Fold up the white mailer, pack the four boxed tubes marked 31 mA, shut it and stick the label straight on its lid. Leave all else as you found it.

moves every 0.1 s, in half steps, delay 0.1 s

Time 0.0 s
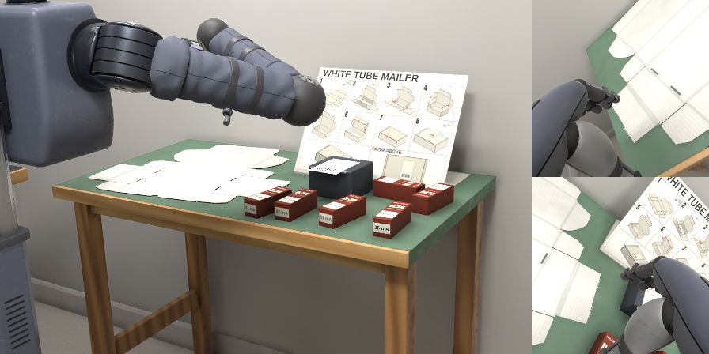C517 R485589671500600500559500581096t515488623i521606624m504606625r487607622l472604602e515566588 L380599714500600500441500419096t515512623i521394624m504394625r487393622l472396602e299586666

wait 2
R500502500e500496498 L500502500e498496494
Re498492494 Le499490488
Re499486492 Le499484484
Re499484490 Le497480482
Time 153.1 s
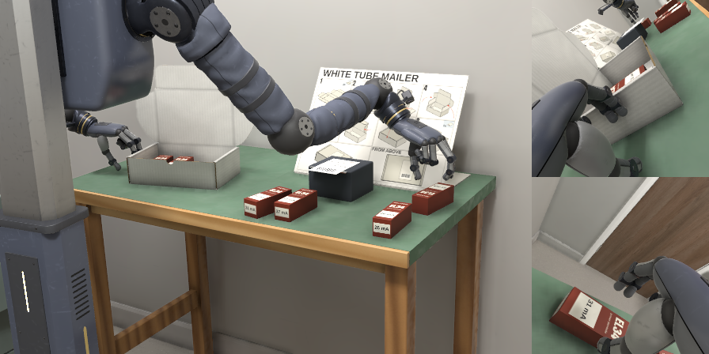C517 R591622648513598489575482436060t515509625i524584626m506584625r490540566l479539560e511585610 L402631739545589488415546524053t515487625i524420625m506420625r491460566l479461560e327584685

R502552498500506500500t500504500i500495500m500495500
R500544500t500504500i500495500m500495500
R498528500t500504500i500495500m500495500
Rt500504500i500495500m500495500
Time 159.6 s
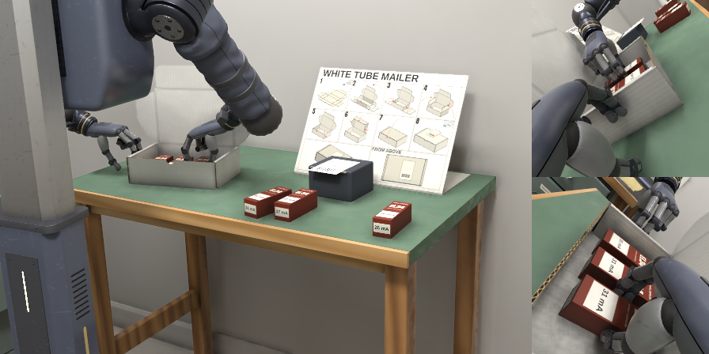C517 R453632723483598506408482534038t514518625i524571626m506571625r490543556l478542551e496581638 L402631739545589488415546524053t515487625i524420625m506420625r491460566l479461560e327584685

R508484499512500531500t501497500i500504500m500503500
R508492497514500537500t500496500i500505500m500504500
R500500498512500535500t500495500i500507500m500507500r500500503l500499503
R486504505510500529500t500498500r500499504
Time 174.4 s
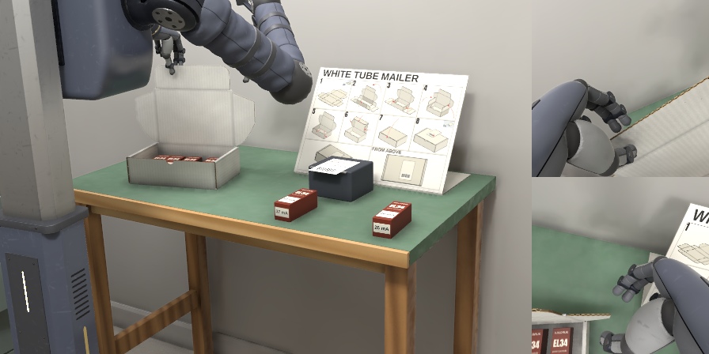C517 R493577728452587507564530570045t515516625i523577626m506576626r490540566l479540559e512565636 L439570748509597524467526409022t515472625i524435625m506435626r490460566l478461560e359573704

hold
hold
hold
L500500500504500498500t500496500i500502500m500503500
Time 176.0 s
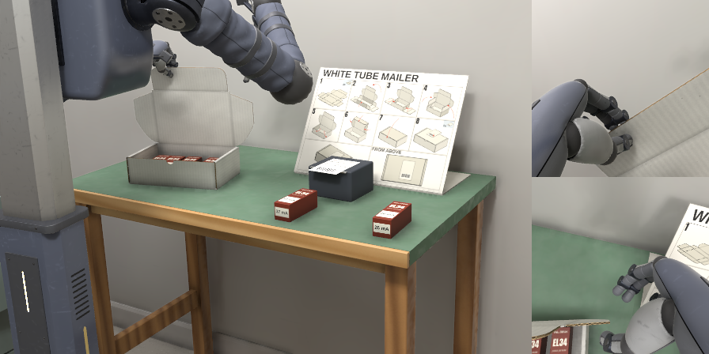C517 R493577728452587507564530571045t515516625i523577626m506576626r490540566l479540559e513565636 L436572740526570567476572434000t515458624i524442626m506444626r490460564l479461558e342582690

L492550475527498492500i498511496m499512495r500500497l501499497
L495560486522498493500t502488495i498509497m499511495r500500497e476512464
L496570494518500495500e482508473
L500574502514500495500t502490497i498510497r500500497l500500498e489508479
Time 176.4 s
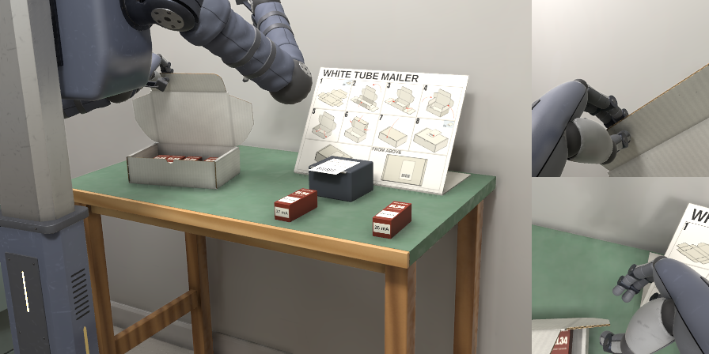C517 R492577727452587507564530571045t515516625i523577626m506576626r490540566l479540559e512565636 L434579734530550581483586453000t515455623i524442626m506442627r490460561l479460555e334586679

L501564508514500495500
L503550510512500497500t502485494i499507498m500510496r500499497l500500498
L501544508508500499500t502485494i499505498l500499498
L502536506
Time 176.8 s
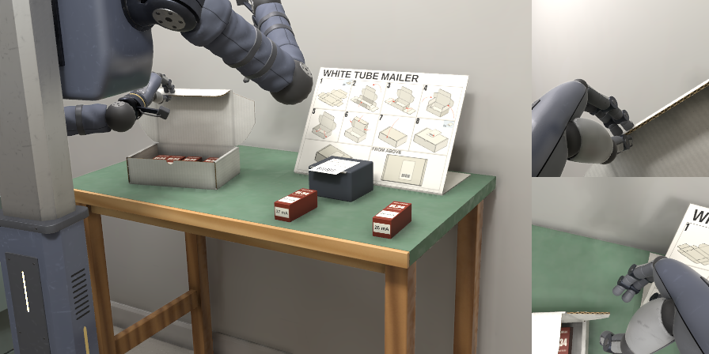C517 R493577728452587507564530571045t515516625i523577626m506576626r490540566l479540559e513565636 L434586735532540586486592462003t515459624i524442626m506441627r490460558l479460552e334587677

hold
Lt501484494i498508498r499499499l500499499
hold
hold
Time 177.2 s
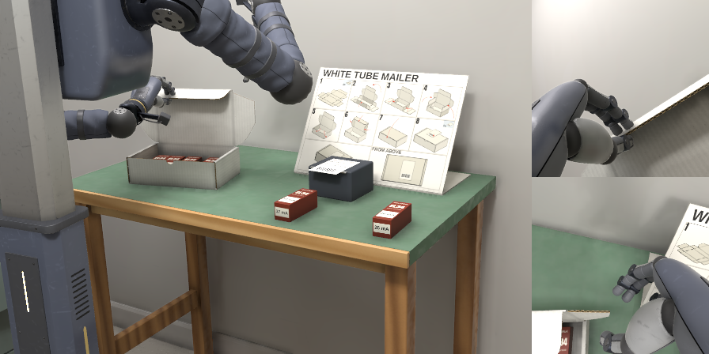C517 R493577728452587507564530571045t515516625i523577626m506576626r490540566l479540559e513565636 L434587736532538587487593465005t515460625i524441626m506439627r490459557l478459551e335587677

Lt501483493r500498499
Rt500505500i501495500m500494500 L500504500484500505500t500491497i499504499m500507498r500499500
L497476492465498512500t500499500i501500500m500501500r500501500
Rt500505500i500495500m500494500 L495452492451498517500t500502500i500498500m500498500e501494512
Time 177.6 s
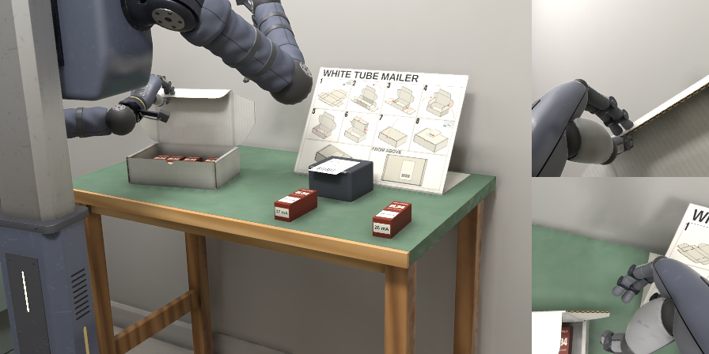C517 R493577728452587507564530571040t515519625i524574626m506573626r490540566l479540559e513565636 L434586735531543585486590459005t515460625i524441626m506439627r490458556l478458551e334587677

Rt500505500i500496500 L498438504445500521500t500503500i500497500m500496500e524490538
Rt500504499m500497499 L502438506447502521500t500505500i499496500m500495500e543488551
Rt500502500m500500499 L502448498449502519500t500510500i499494500m500493500r500501502l500501501e557488552
L492450503447498511500t500513500i500491499m500491499r500501504l500501503
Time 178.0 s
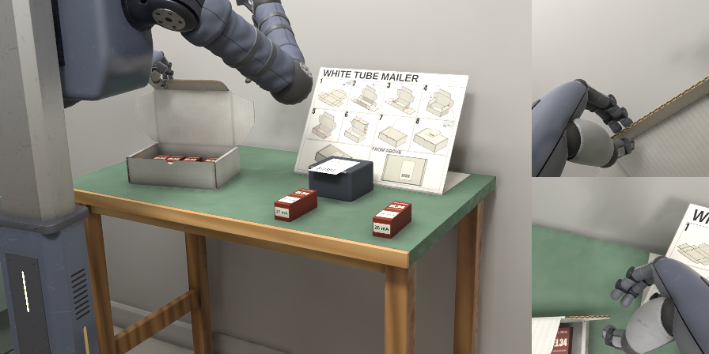C517 R493577728452587506564530570030t515524624i524570626m506569625r490540566l479540559e513565636 L433575734523575562475566429013t515464625i524437626m506435627r490459556l478458551e339586683

Rm500501500 L475438522444492496500i500494499m500496499r500501507l501503504
L454446537443486486500l501501505
L431474546443482482500
R496500500 L417498547443482480500r500500502l500500503
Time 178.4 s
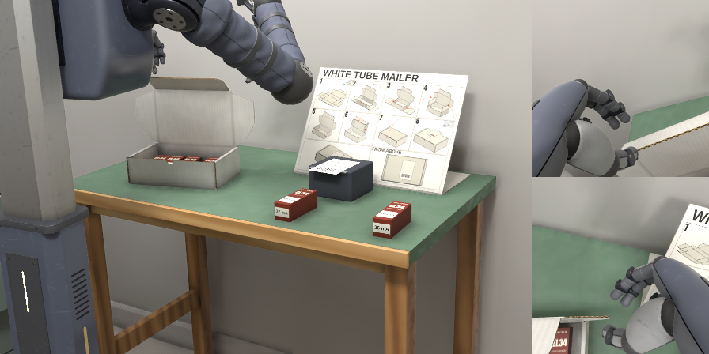C517 R493577728452587507564530571030t515524625i524569626m506569625r490540566l479540559e513565636 L426565738523593528482533407031t515475625i524430625m506430626r490460563l479461556e350582693

R490500499502500500500 L413510545443482480500r500500502
R486500499 L425520549443482482500l500500502
R486500499502500498500 L444534559443482482500r500499502e497488514
R488500499502500498500 L472546562453484485500l500500501e489480521
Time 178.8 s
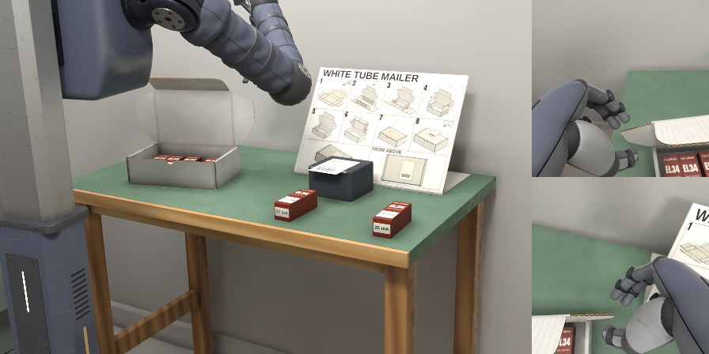C517 R491577728452587507564529571030t515524625i524569626m506569625r490540566l479540559e512565636 L409568747535593492497492400031t515476625i524430625m506430626r490460565l478461558e348581694

R488502499504500498500 L498550558471490490500e493484518
R488500499 L509540541486494495500e505492510
L509520517496498500500
L504504502
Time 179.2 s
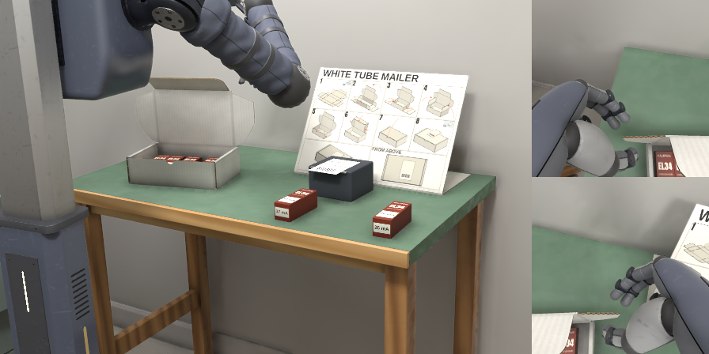C517 R488577728453588509565527571030t515524625i524569626m506569625r490540566l479540559e511566636 L409577757543587475502472404031t515476625i524430625m506430626r490459566l478461559e347578697

hold
hold
R498534506t500506500i500494500m500496501 L506532500t500493500i500505500m500506500
R495566510 L512566501500498500500
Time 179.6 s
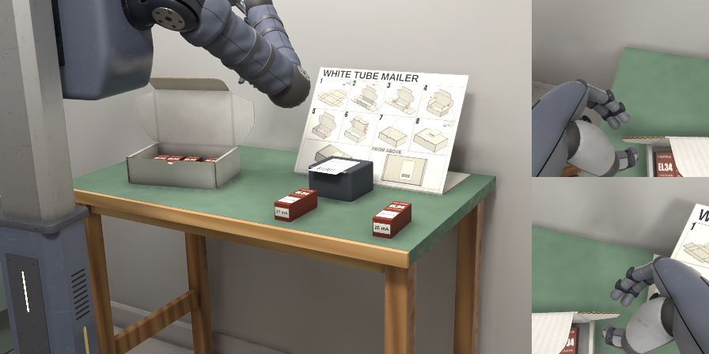C517 R488579728453588509565527571028t515525625i524568626m506569625r490540566l479540559e511567635 L410579757542588476503473404029t515474625i524431625m506431626r490459566l478461559e347579696

R493582510t500506500i500494500m500495500 L514582501t500493500i500505500m500506500
R495574510t500505500i500494500m500494500 L514576501t500494500i500505500m500506500
R498548506t500505500i500494500m500494500 L508548499t500494500i500505500m500506500
Rt499505500i500494500m500495500 Lt500494500i500506500m500506500
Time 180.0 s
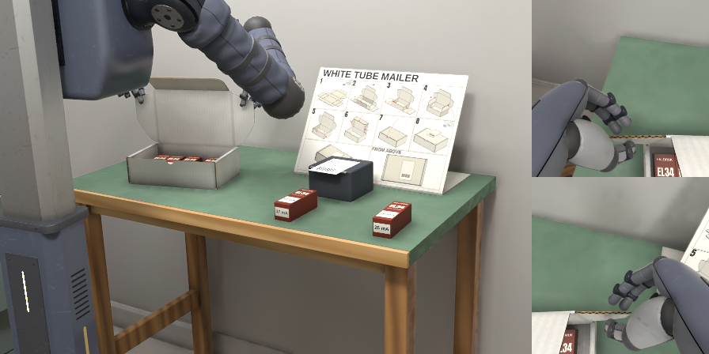C517 R487594730453588509564527571015t516532625i524561626m506563626r490540566l479540559e508572633 L412594757542587476503472404014t515467625i524437626m506439626r490459566l478461559e347583691

Rt499505500i500494500m500494500 Lt500494500i500506500m500506500
Rt500505500i500494500m500494500 L500498500t500499499i500506500m500502499
Rt500505499i500494499m500499499 Li500506500m500501499
Rt501506498i499497499m500496498 Li500506500
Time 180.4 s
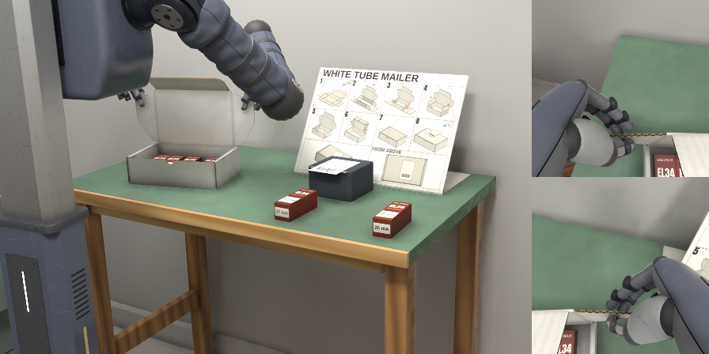C517 R487594730453588509565527571004t515536625i524552626m506558626r490540566l479540559e508572633 L412594758542588476503472404006t515464625i524445626m506442626r490459566l478461559e347583690

Rt502516494i498494497m499491496r500500498l500500498 Lt501485496i499504498m500508497r500500499
Rt503524489i497490495m499486493r500500497 Lt502475492i498508496m499513495r500500497l501499498
Rt503526488i497489495m499485492l500500497 Lt503469487i497510494m499516492
Ri497489495m499485492r500500497 Lt503472487m499516491r500500497l501499497
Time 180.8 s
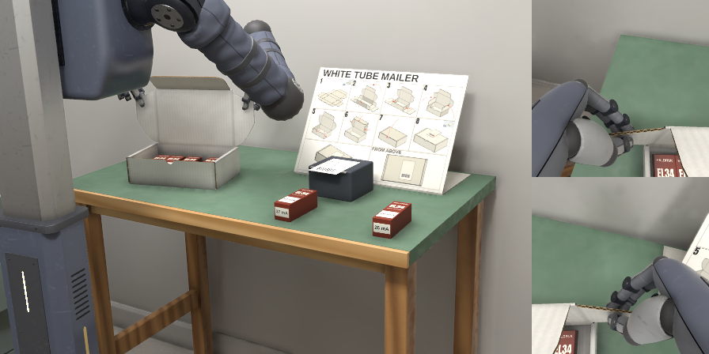C517 R487594730453588509564527572000t515540624i523550624m507557625r490540564l479540557e507572633 L412594758542587476503472404000t515460624i523449625m506442626r490459564l479460558e347583690

Rr500500497l501501498 Li497511494m499517491r500500497
R500500498500504500500l501501498 L498498500500494500500r500500497l500500498
R499500492500530502500r500500497l500501498 L495498492498468498500t503474488r500500497l500500498
R495500482502558504500 L493500484498442496500
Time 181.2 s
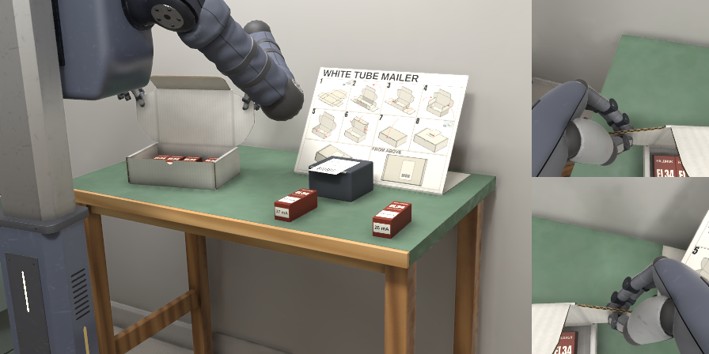C517 R487594730453588511567527569000t515540624i523550624m507556625r490540561l479541555e507572632 L412594758543587478507472404000t515459624i523449624m510443625r490459561l479460555e347584690

R490500473504570506500r500501497l500500498 L492500475499430492500i498510495r500499497l500499498
R486502471507570508500e465534486 L492500469499430490500
R480502471509564511500t505525488i498492496l500501498e461534483 L496502464501436486500t505473487i498509496m494519490r500499497l500499498
R472504472513558513500t507525488m497483491r499501498e455534483 L505502458503442482500
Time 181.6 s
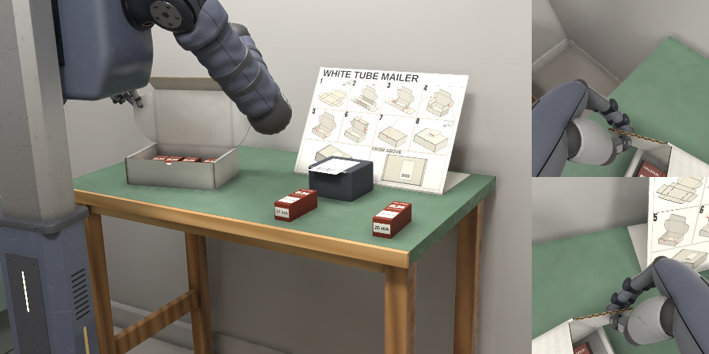C517 R484594725462584540592530526000t512540623i523548624m508558626r491541557l479541552e499581629 L411594752555583506554469422000t513459624i523450623m511441626r490459558l478459553e354591678

R463504476517552513500e459528483 L515502457505450480500t508474488i498507497m494521489r500499498l500499498e513520451
R457504481519544511500e459526485 L525504459507458480500e494510468
R456506491519534509500t511527488i498494497m504485493r500501499l500500499 L530506464509466481500e490508475
R456508499522526507500 L536506470511474481500i498509496m497518491r499499500e493508478
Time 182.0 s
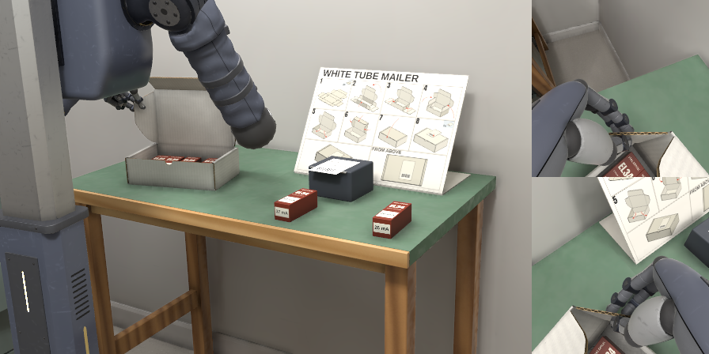C517 R477594722473574562594534499000t512538624i523549624m502555624r490542556l478542551e490587625 L414594745560574530573465441000t514459624i523449624m507443625r490458556l478458551e355594669

R456508505524522506500t508527488i498491496m503488495 L538506474515480481500e493506478
R454512505524516504500t505526488i498488494m499488494 L536510476517484481500t506472487i498511495m499515493e494508466
R459522489526506500500 L522522465521494481500e474510440
R462536468530498498500 L507534452523502481500t504473487i498514493
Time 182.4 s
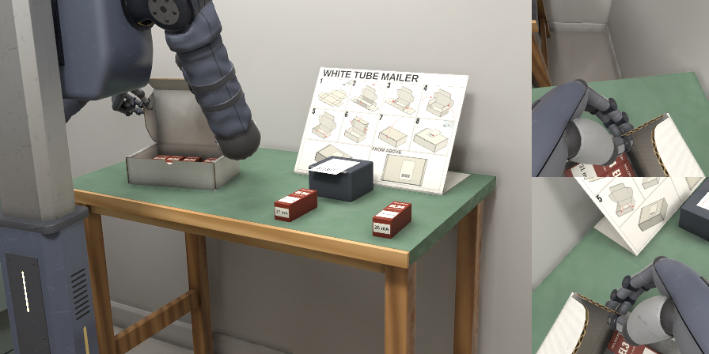C517 R472595722483564575593535491000t516540624i525553625m508556625r490543555l478542551e484590622 L418595741561564547577465447001t517459624i523445625m507442625r490457556l478458551e353596665

R465548452530496494500 L496546440527504484500t502474488i497516493m497518492e439504392
R469564446529496488500 L490560437531504488500
R479578451525496480500t504525489i494487495m497486494 L485574447532504498500i496514494m494520490
R487582457518496475500e506504430 L485580459530504506500
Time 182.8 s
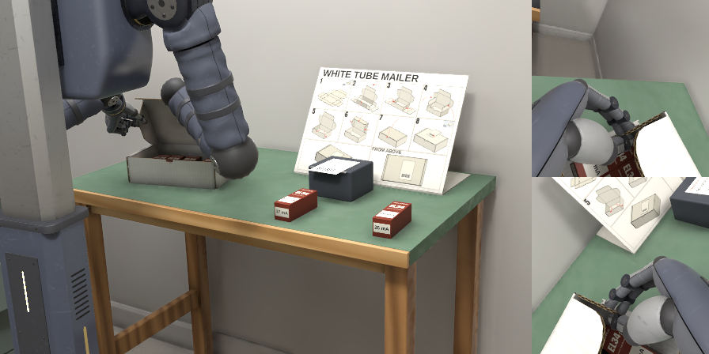C517 R468604711490547588596528496000t515540623i526552624m508556625r490543555l478542551e483595604 L414604731564547561576472442000t516459624i525445625m510443626r490457556l478458551e342596645

R492562475507496482500 L494558476518506507500
R496532494500496494500t507527488i496487495m499489494 L503528490t506473487i497512495m495517490
L506512498498504502500
hold
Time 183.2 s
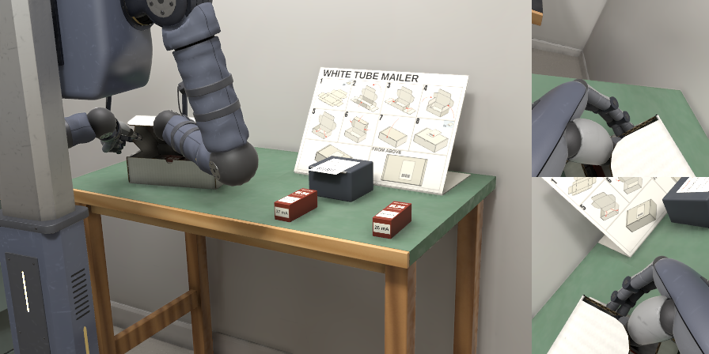C517 R467612707495540592598518498000t513538624i523550624m507553625r490543555l478542551e483596595 L412612727562541566577482439000t515459624i525447624m510444626r490457556l478458551e337594634

hold
L506508496t505479491i497508497m495515492
L504508494t502493498i499503499m498505498
L502504496t500501500i500499500m501499500
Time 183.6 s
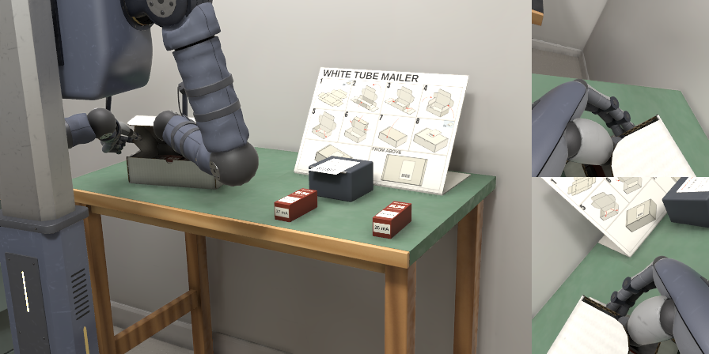C517 R467612707495540592598518498000t513538624i523550625m508553625r490543555l478542551e483596595 L412612727562541567577482439000t515460624i525446624m506444626r490457556l478458551e337594634

Rt508528487i497488494m498491495 L500500498t500502500i500498500m504498500
Lt500503500i500497500m502497500
Lt500504500i500496500m501496500
L497502492t500512500i501487500m499489499r500502503l500502503
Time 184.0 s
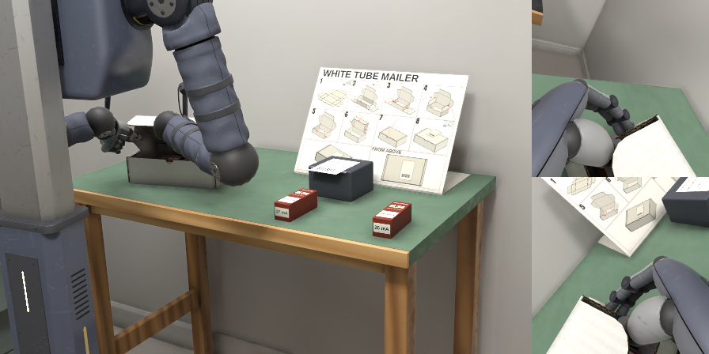C517 R467612707495540592598518498000t514538624i525550624m507553625r490543555l478542551e483596595 L412612726563542565576482438007t515463625i525443624m510441626r490457556l478458551e336594634

L491502483t500519500i500479501m498483499r500502506l501503505
L484504471t500525500i499475501m498478500r500501504l500501503e475490480
L476502466t500527500i499474501m498475500r500500502l501501505e465484476
L463494476t500520500i499483500m498481500r500500502e459480479
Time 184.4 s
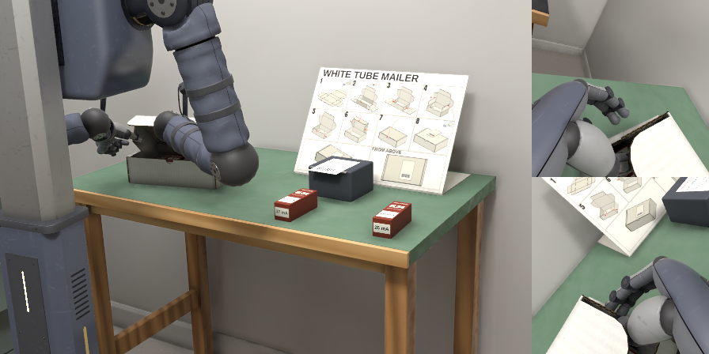C517 R467612707495540591598518498000t514538624i525550624m507553625r490543555l478542551e483596595 L408613721563543565576482438059t515489625i525415626m508416626r490459561l478460555e331592630

Rt508528487 L454486493500502500500l501501504e450476493
L451480511497514508500i499498499r500500502
L456476525495528518500r500500502
L467468540494540526500r500500502e406448594
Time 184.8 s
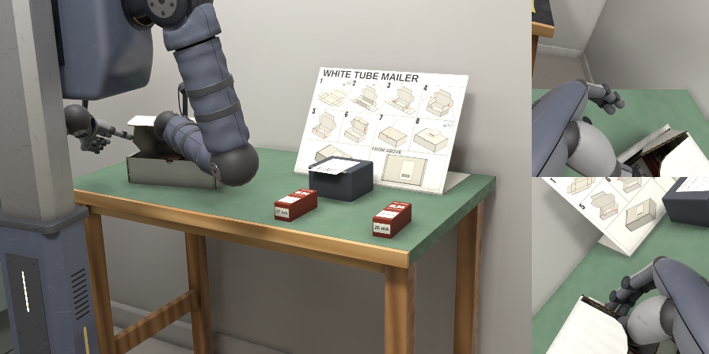C517 R467612707495540591598518498000t515538624i525550624m507553625r490543555l478542551e483596595 L399609721566546560572484433080t515500625i524406625m507406625r490459563l479461559e322587631

L483464549494548530500r500500502e406432628
L500462556492552532500e425420648
L512464559492554534500r500501501e446412649
L518464557492554534500e467406642
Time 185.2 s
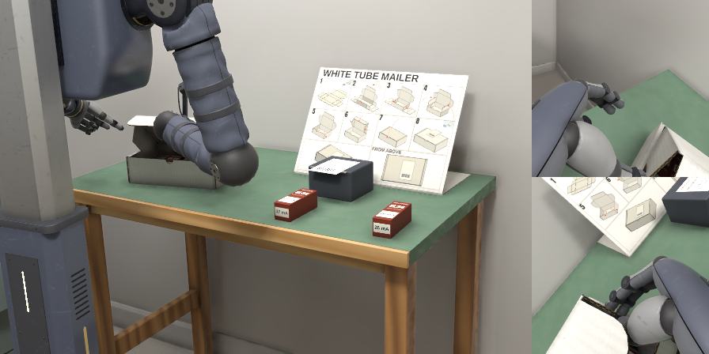C517 R467612707495540591598518498000t515538624i525550624m507553625r490543555l478542551e483596595 L397602730570563533547494412080t515501625i524406625m507405625r490459565l479461559e303574655

Rt509529486m498492495 L520464557492554534500
L524466558492552536500
L531470554492552534500
L541480547490554533500
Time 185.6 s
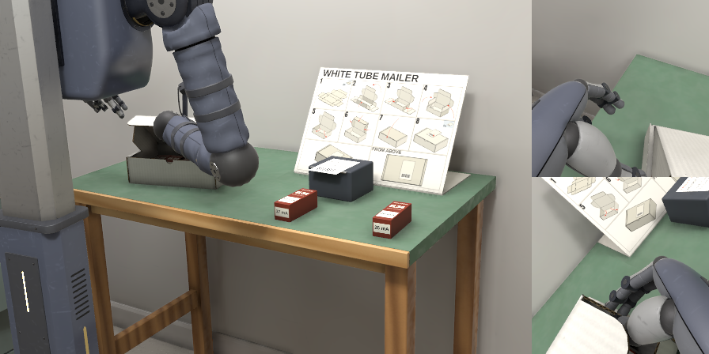C517 R467612707495540591598518498000t515538624i525550624m506553624r490543555l478542551e483596595 L401596741558581503510496401080t515501625i524406625m507405625r490460566l479461559e300556683

Ri495487494m500493496 L554490539492554534500
L564502526492554534500
L569510516492554534500
L569514510492554532500
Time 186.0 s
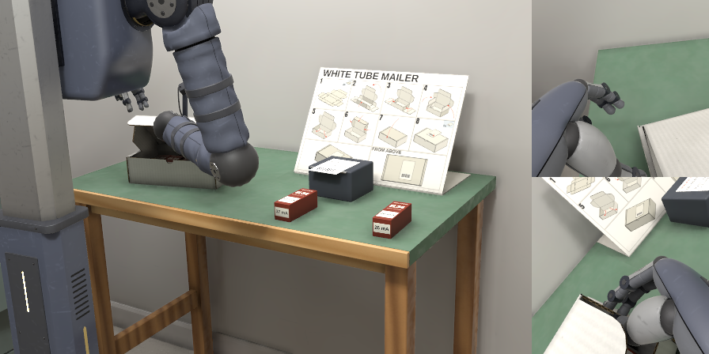C517 R467612707495540591598518497000t516538624i528550624m506553624r490543555l478542551e483596595 L414595747529593476469485406080t515501625i524406625m507405625r490460566l479461559e318556703

L570516508494554532500
Ri492486493m499493497 L570518508494554534500
L568520508494554534500
L568520506494554534500
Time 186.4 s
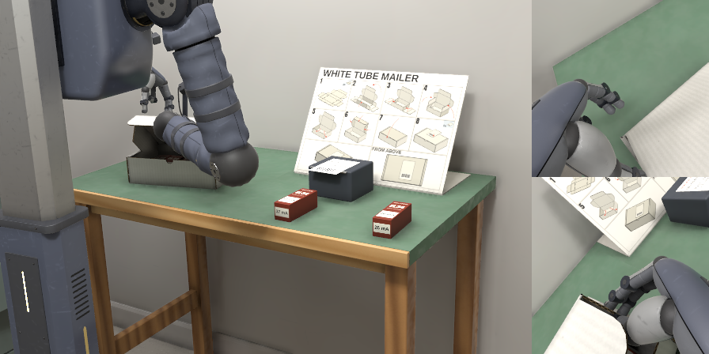C517 R467612707495540591598518498000t515538624i523551624m506553624r490543555l478542551e483596595 L427599749494594466440469426080t515501625i524406625m507405625r490460566l479461559e342556714

L566520504494554534500
Ri498486493 L564522502494554534500
L560524500494552532500
L552528495494544526500
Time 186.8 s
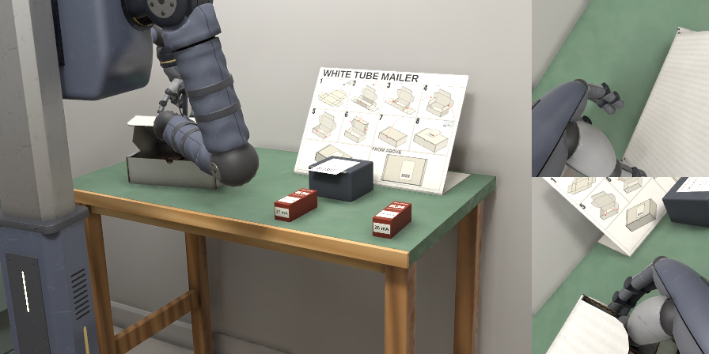C517 R467612707495540591598518498000t515538624i522551624m506553624r490543555l478542551e483596595 L438603749462587469427451452080t515501625i524406625m507405625r490460566l479461559e363552718

L545532491497534520500
L535534488499518512500
L527534486500506504500
L521534485
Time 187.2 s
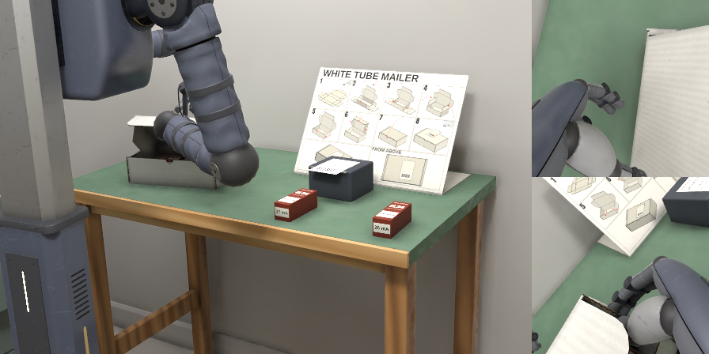C517 R467612707495540591598518498000t515538624i522551624m506553624r490543555l478542551e483596595 L446609747445580477426441469080t515501625i524406625m507405625r490460566l479461559e383549716

L517532485
L511520491
hold
hold
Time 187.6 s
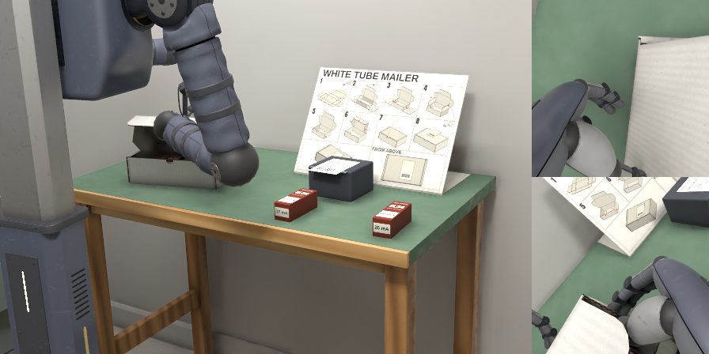C517 R467612707495541591598518498000t515538624i522551624m506553624r490543555l478542551e483596595 L449614745446581476426441469080t515501625i524406625m507405625r490460566l479461559e387552714

Rt507529486i498486494m499494497
Rt506522491i499490496m500495498 L500502500
R498510500t502508498i499496499m500498500 L498510494500498498500
R498508498t500499500i499500500m500501500 L497518488502496498500
R496504498t500498500i498502500m500502500 L495516490502496496500
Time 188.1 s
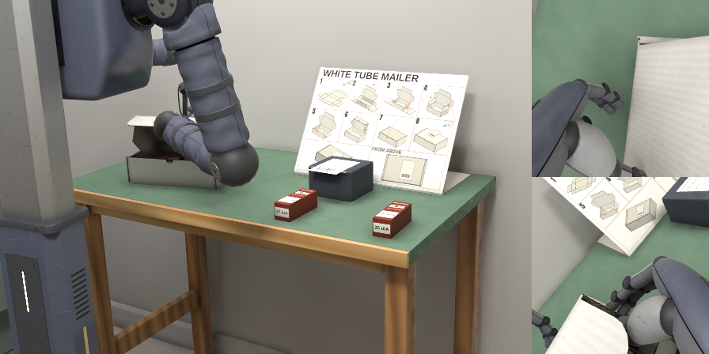C517 R467612707495541591598518498000t515538624i524551625m506553625r490543555l478542551e483596595 L449615744446581476425441469080t515501625i524406625m507405625r490460566l479461559e386552714

R494500500t500497499i499503499m500504499 L494510494502496494500
Rt500497500i500504500m500504500 L496504496
R496500500t500494500i500510500m500508500r500500503l500498504
R497500492i501511500r500499504l500499503
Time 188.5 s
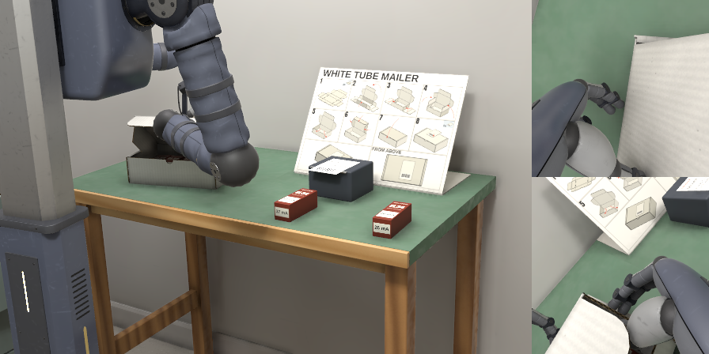C517 R467612707494542591598518498007t515534624i522555625m506557624r490543555l478542551e483596595 L449617742449583476425444466080t514501625i524406625m507405625r490460566l479461559e383555714

R495502482i501507500r500498507l501498505
R492502471i501502501r500499504
R492500465496498498500t500499500r500500504l500500502 Lt502500499
R500496464483490487500r500500502l500500502e523492483
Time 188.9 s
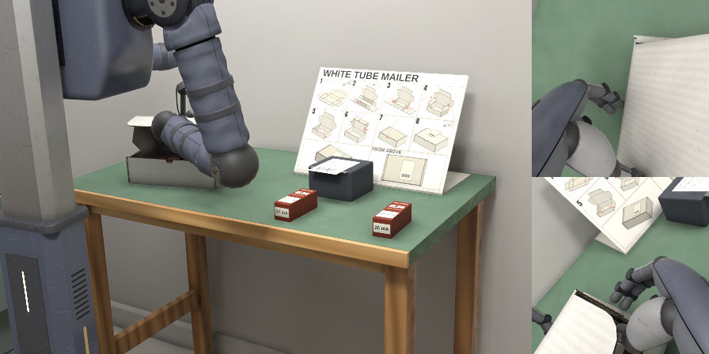C517 R466613703493542590598518499019t515530624i523565625m506564625r490541562l478539556e483596592 L449617742449583476425444466080t514501625i524406625m507405625r490460566l479461559e383555714

R512488467467484476500r500500502e538488496 Lt503500499
R524480475460480469500r500500502e543486511 Lt503500500
R527476484456478467500l501500502e543484521
R525468490456478467500m500501501e538486534
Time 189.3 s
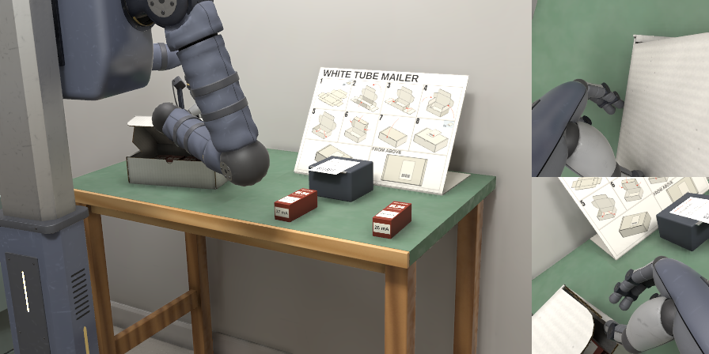C517 R468611695493564576600501509020t515529624i524564626m506564625r490541565l478539558e492593591 L448617742449583476425444466081t514501624i524406625m507405625r490460566l479461559e383555714

R516460493456478467500r500499501e529488548 Lt503500501
R504456498454476467500e516490563
R492454501454476467500e505488574 Lt504500501
R484454503456478467500e485494575
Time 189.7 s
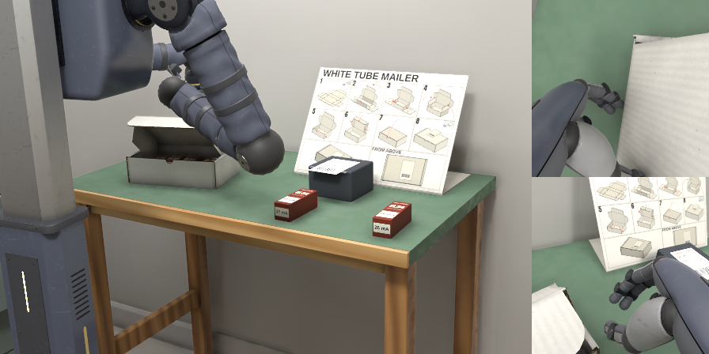C517 R472604693499584554596485525020t515529624i524564626m506565626r490540566l479539559e496591600 L448617742449583476425444466080t514501624i524406625m507405625r490460566l479461559e383555714

R480454503456478467500e458504567
R480456503456478467500e438510558
R474460502460478467500e411518538 Lt504499500
R450472503482474473500e425518515 L498502498
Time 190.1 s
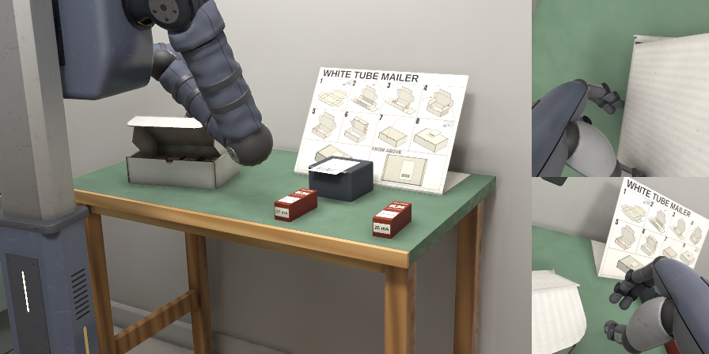C517 R469595692514596525585475547020t515529624i524564626m506565626r490540566l479539559e488591614 L448617742449583476425444466081t515501625i524406625m507405625r490460566l479461559e383555714

R420486501505468478500e449516489
R408498502517464479500e466514474
R409512506519464481500
R423534511521464481500
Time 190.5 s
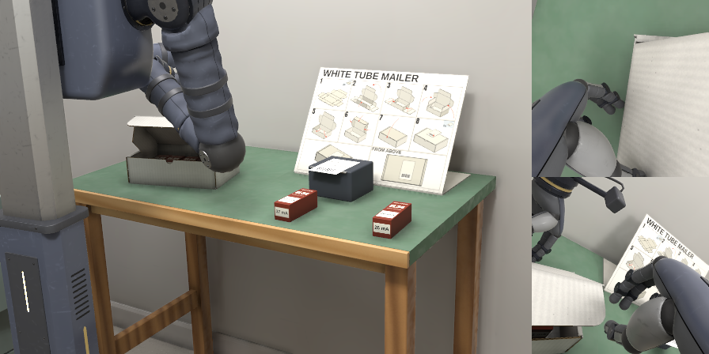C517 R454591693527593527566462564020t515529624i524564626m506565626r490540566l479539559e475595614 L448617742449582476425443466081t515501624i524406625m507405625r490460566l479461559e383555714

R441548512519466483500
R468536506511478491500
R490514501
Lt503498500
